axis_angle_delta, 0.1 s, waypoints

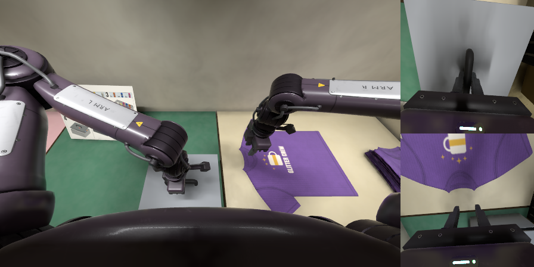R 396 -209 166, 0 1 -100, -100 0 0, 37. L 265 71 140, 0 0 -100, -100 0 0, 16. Base. Head 0 55. Camera 128 -1 660, 57 0 -82, 0 -100 0

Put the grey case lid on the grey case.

right position: 0.0 -0.1 0.0; rotation: 0.95 0.32 0.03 0.1
left position: 0.1 -0.1 -0.6; rotation: -0.60 0.77 0.21 0.4; gripper: 0.0
base: 0.0 0.1 0.0
head: -0.7 0.0
